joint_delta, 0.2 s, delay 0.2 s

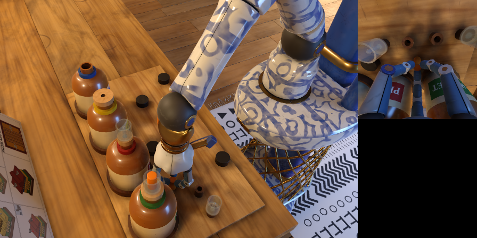R joints -11 33 4 104 -3 42 -36, 521 116 59, 0 0 -100, 59 80 0, 13, tips 0 -15 146, 13 7 146, -12 7 146. Torso joints 523. Base. Camera 718 446 744, -34 -55 -76, -88 47 5

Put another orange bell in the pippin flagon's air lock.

R509434510469505596487487t500508496i490495495m510494494
